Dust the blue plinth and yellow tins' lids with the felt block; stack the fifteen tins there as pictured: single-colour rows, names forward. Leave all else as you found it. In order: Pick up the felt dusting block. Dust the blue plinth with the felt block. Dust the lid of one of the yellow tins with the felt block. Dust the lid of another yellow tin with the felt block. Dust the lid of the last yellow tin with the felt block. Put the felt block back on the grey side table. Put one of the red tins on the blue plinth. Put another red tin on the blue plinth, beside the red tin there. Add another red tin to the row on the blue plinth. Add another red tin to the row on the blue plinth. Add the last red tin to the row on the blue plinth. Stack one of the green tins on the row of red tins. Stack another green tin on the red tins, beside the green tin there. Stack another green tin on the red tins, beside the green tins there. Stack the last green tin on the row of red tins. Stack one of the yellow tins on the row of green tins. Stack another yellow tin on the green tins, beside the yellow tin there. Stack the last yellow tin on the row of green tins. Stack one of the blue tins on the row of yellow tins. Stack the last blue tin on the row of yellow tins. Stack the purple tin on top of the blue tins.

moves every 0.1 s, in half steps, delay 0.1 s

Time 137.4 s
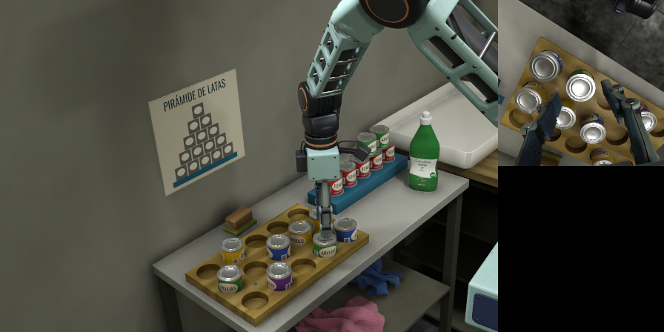C528 R523674511500600500498500400066e546543453

R500536500
R500544500
R501540501
R500528500
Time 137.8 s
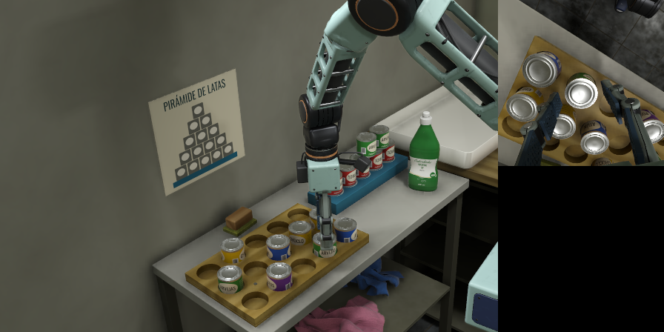C528 R523681511500600500498500400066e543546456

R500516500501500501475
R499506499
R500502500500500500500
R500502500
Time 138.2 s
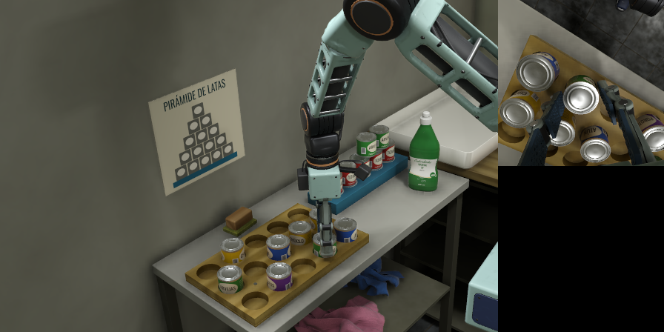C528 R522684511500600500498500400050e541548457

hold
hold
R500482500
R500458500
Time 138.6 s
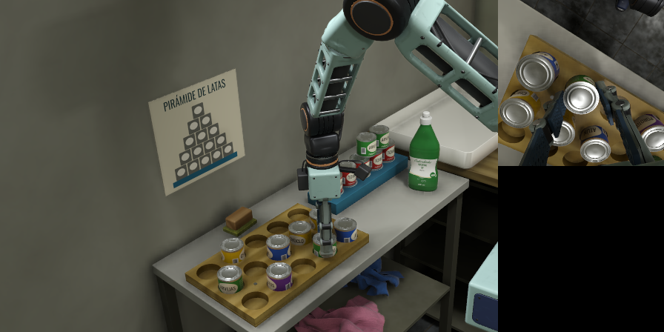C528 R522684511500600500498500400049e541548457

R500428500
R501410501
R507414519500496500500
R516432543500490500500
